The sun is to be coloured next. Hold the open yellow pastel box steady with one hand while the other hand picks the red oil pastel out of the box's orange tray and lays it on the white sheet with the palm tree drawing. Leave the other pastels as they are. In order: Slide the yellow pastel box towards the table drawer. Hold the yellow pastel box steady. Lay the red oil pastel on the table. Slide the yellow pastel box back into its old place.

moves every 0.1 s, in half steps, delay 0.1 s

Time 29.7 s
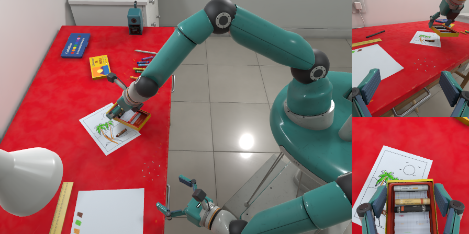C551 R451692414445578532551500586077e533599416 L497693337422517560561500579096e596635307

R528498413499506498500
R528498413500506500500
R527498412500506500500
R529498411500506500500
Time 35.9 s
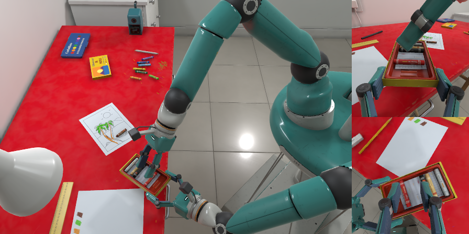C551 R480683350458580457441512580030e543585408 L489695343422518561562500579078e593644314

R506498498497488507500
R506498498497490507500
R506496498497490507500
R506496498498490508500
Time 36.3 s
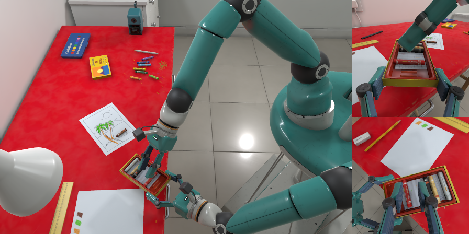C551 R481683349457577452434510575026e542585409 L489695343422518561562500579078e593644314

R505496497497488509495
R508496494497484514500
R513498494498480518500
R511498495498484518500
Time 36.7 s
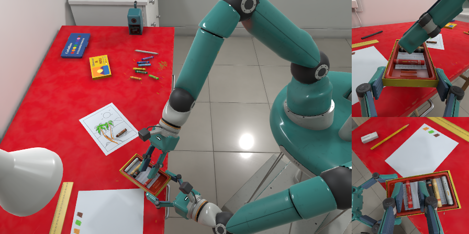C551 R482683348456571446425504566021e542585411 L489695343422518561562500579078e593644314

R508496497499488513500
hold
hold
R503500501
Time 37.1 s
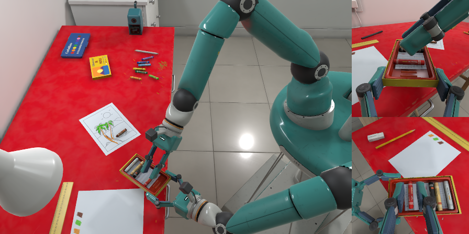C551 R483682348455569443422500562021e542586411 L489695343422518561562500579078e593644314

R502510503498500501500
R502522503498498501500
R502526503
R501524502
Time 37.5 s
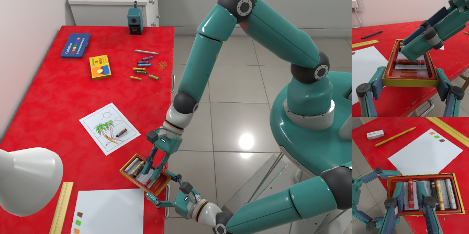C551 R483687348455568442421500562021e540588411 L489695343422518561562500579078e593644314

R501516502
R500506500
hold
R503498501
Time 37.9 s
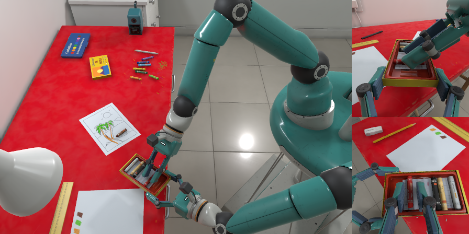C551 R483689348455568442421500562021e538590410 L489695343422518561562500579078e593644314

hold
R501498502500500500487
hold
hold
hold
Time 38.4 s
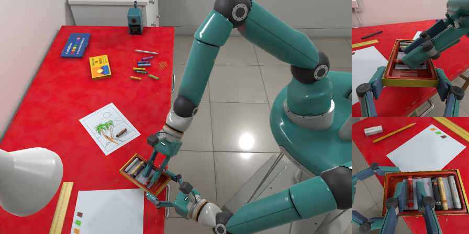C551 R483690348455568442421500562010e538590410 L489695343422518561562500579078e593644314

hold
hold
R500496500500500500497
hold
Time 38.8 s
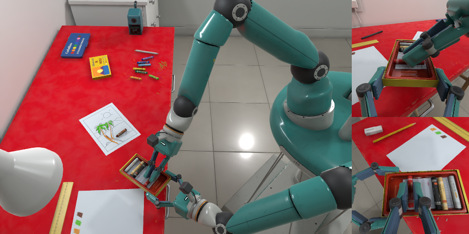C551 R483690348455568442421500562009e538590410 L489695343422518561562500579078e593644314

hold
hold
R503490501
R503482501
R501472502
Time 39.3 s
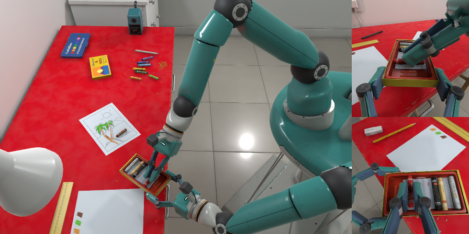C551 R483689348455568442421500562009e539589410 L489695343422518561562500579078e593644314

R500464500
R500464500
R501472502
R501484502
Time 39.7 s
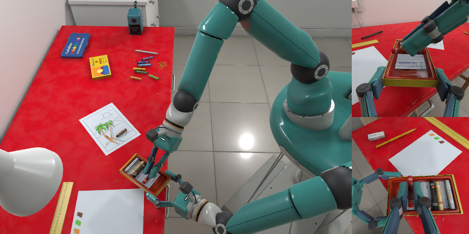C551 R483683348455568442421500562009e542586411 L489695343422518561562500579078e593645314

hold
hold
R492496513500502500500
R480496528500506500500
